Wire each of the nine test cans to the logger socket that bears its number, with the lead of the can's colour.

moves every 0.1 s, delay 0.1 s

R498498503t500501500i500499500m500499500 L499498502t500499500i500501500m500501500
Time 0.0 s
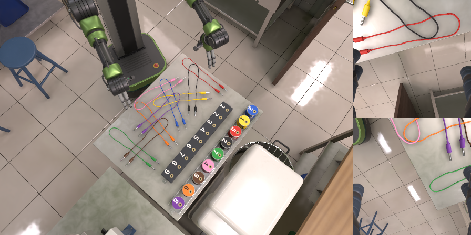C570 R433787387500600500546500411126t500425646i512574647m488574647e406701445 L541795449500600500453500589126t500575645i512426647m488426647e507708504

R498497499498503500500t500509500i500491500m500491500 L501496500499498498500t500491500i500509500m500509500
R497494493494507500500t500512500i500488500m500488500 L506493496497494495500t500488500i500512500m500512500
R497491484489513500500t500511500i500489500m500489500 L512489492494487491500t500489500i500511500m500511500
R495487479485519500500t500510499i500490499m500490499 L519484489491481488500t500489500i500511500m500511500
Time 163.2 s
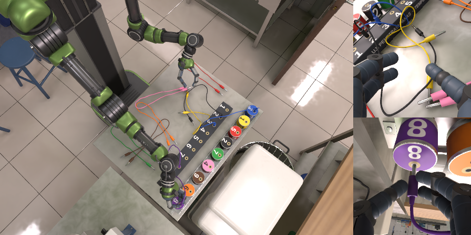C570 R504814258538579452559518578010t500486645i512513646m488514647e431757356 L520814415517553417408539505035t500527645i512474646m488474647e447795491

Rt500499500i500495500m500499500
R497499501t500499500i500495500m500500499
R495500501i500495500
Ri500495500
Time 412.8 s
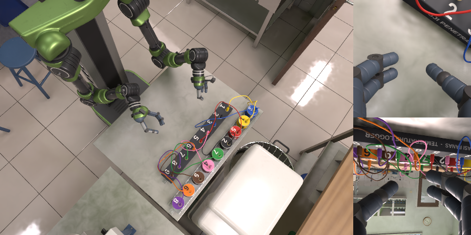C570 R478808350578541452546515587036t500473646i512526646m488527646e376839408 L538818401525593475473482405036t500527645i512474647m488474647e480830468

hold
hold
hold
hold
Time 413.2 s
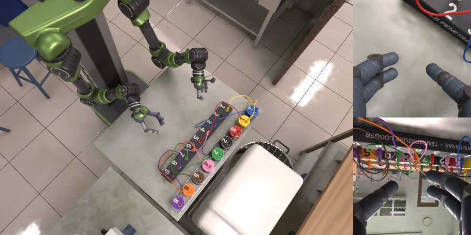C570 R478808350578541452546515587036t500473646i512526646m488527646e376839408 L538818401525593475473482405036t500527645i512474647m488474647e480830468

hold
hold
hold
hold
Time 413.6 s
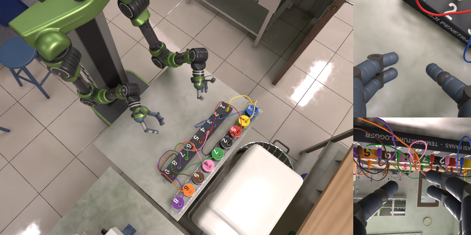C570 R478808350578541452546515587036t500473646i512526646m488527646e376839408 L538818401525593475473482405036t500527645i512474647m488474647e480830468

done
